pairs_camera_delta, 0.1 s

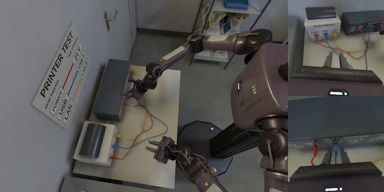R -93 -10 1101, -59 30 75, 15 -87 46, 28. L 29 247 863, -68 1 73, 44 -79 42, 22. Base. Camera 1027, 0 -47 -88

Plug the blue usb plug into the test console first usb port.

R: position x=+0 y=+0 z=+0 rotation rx=+0.0 ry=+0.1 rz=+0.0 | L: position x=+0 y=+0 z=+0 | base forward=+0 left=+0 turn_left=+0.0
